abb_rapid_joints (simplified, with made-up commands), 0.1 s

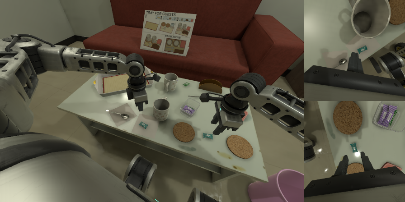R joints 65 25 -74 96 68 -97 -41, 435 -75 87, 0 -1 -100, 95 30 0, 38. L joints 78 61 -94 115 82 -79 10, 375 238 86, -4 -5 -100, -71 -70 6, 0. Torso joints 32. Base. Head 28 48. Camera 109 37 501, 59 32 -74, 47 -88 0
T_ROB_R: MoveAbsJ [65.1,24.8,-74.4,95.9,67.9,-96.8,-40.8], v10, fine, tool0;
T_ROB_R: g_MoveTo 38.2;
T_ROB_L: MoveAbsJ [78.3,60.7,-93.9,115.5,82.2,-78.8,10.2], v10, fine, tool0;
T_ROB_L: g_MoveTo 0.0;
Set_torso [32.4];
Set_base [0.0,0.0,0.0];
Set_head [28.2,48.1];

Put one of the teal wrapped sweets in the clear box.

T_ROB_R: MoveAbsJ [64.4,24.8,-74.9,95.4,67.1,-95.9,-40.9], v30, fine, tool0;
T_ROB_L: MoveAbsJ [78.3,60.6,-93.9,115.4,82.2,-79.0,10.2], v20, fine, tool0;
Set_base [-0.1,0.0,0.0];
Set_head [28.1,48.0];
